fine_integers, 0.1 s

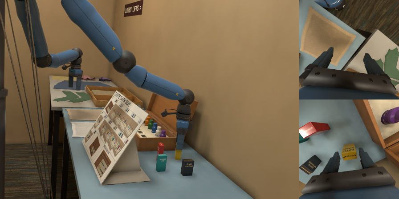R 559 -470 889, 0 0 -100, 71 70 0, 60. L 490 430 981, 0 0 -100, 0 100 0, 94. Base. Camera -420 -1286 1344, 67 72 -20, 74 -66 11
55880,-46950,88908,12179,28954,47,5954,49002,43016,98142,0,-31411,0,9400,0,0,0

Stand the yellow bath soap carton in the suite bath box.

55901,-46952,88671,12185,28938,46,5954,48992,43015,98147,0,-31413,0,9400,12,-22,0
